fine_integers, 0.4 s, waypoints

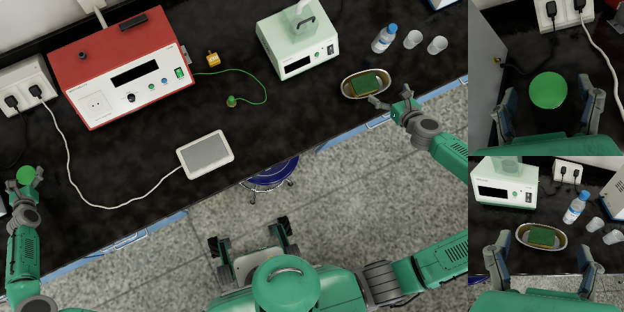R 560 -543 166, 83 2 -56, 2 -100 0, 105. L 652 708 59, 82 14 -55, 17 -98 0, 98. Base. Camera 265 52 1389, 19 -4 -98, -28 -96 -1
56027,-54333,16551,-27636,-303,-14770,10458,65165,70837,5899,-26852,-2360,-14511,9798,0,0,0

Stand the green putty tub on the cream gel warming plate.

56038,-54321,16567,-27635,-307,-14781,10460,66219,71046,2259,-26831,-2367,-14548,9800,8,7,2
